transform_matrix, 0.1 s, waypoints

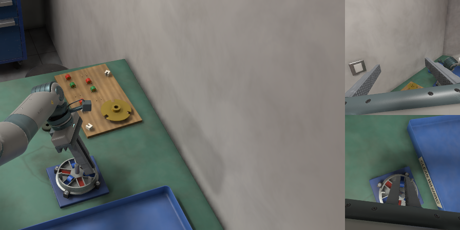R 499 -579 73, 23 -42 -88, -67 -72 17, 13. L 559 -12 463, 55 -83 -7, -83 -55 6, 128. Camera 18 -1344 1222, 51 49 -71, 77 -63 12
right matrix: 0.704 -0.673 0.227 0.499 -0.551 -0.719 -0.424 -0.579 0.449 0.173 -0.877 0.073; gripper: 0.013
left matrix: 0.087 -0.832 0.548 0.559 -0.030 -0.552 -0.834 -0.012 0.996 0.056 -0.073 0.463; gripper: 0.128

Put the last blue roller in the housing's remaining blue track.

right matrix: 0.704 -0.673 0.227 0.500 -0.551 -0.719 -0.425 -0.578 0.449 0.174 -0.876 0.070; gripper: 0.009
left matrix: 0.086 -0.832 0.548 0.559 -0.029 -0.551 -0.834 -0.012 0.996 0.056 -0.072 0.463
